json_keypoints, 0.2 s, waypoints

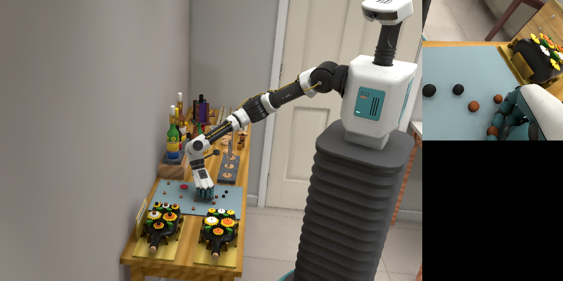R 263 -534 -5, 0 0 -100, 50 86 0, 3, tips 18 34 105, 19 59 107, 6 43 71, -10 40 62, -21 39 57. Base. Camera 1440 233 977, -75 -48 -45, -55 83 4
{"arm": {"points": [263.2, -534.4, 114.9, 257.7, -544.1, -5.1, 269.1, -524.5, -5.1], "thumb": [17.9, 33.6, 105.4], "index": [18.6, 58.9, 106.5], "middle": [6.3, 43.4, 70.7], "ring": [-9.9, 40.0, 62.4], "little": [-21.1, 39.2, 56.6]}, "base": [0.0, 0.0, 0.000]}

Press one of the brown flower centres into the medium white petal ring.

{"arm": {"points": [263.4, -534.5, 122.0, 258.6, -543.1, 2.0, 268.6, -525.8, 2.0], "thumb": [18.1, 36.2, 104.4], "index": [19.3, 55.6, 105.6], "middle": [6.2, 43.4, 68.5], "ring": [-9.9, 40.0, 59.6], "little": [-20.1, 40.1, 54.9]}, "base": [-0.1, 0.0, 0.000]}
